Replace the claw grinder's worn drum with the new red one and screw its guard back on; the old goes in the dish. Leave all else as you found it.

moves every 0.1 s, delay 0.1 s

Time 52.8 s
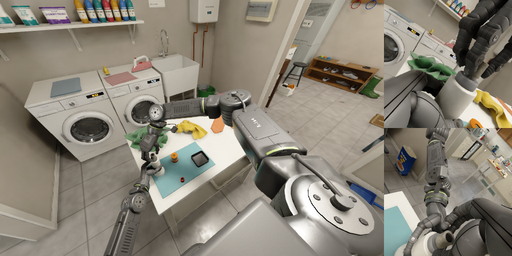C544 R458630340500600500442500418029t512518604i520559605m505559605r492534555l482533550e536564339 L460649342568524570572501430023t514479604i520446605m505442605r491464547l482465543e448632221 E467543

Rt500504500i500495500m500495500
Rt500504500i500495500m500495500
Rt500504500i500495500m500495500
Rt500504500i499495500m500494500
Rt500504500i499494500m500500499
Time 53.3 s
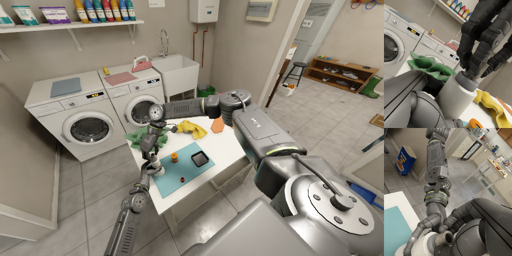C544 R458630340500600500442500418016t513523604i520552605m505552606r492534555l482533550e536564339 L460649342568524570572501430023t513480604i520446605m505442605r491464547l482465543e448632221 E467543

Rt500505499i499497499m500497498
Rt501515495i499493497m499492496r500500498l500500498
Rt502519493i498491496m499490496
R500498499r500500498l501500498
R500495499t502518494i498490496m500490496r500500498l501501498
R500493499r500500498
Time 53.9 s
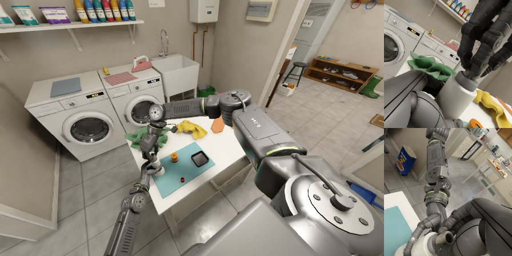C544 R458630340500600500442500418011t513526604i520550605m505551605r492534553l482533548e536564339 L460649342568524570572501430023t513480604i520446605m505442605r491464547l482465543e448632221 E467543

R500492499t502519493i498489496m500489495r500500498l500500498
R500493499t502518494i498491497m500490496r500500498l500500498
R500494499r500500498 Lt498470489i498515495
Rr500500498l500500498
R500497499
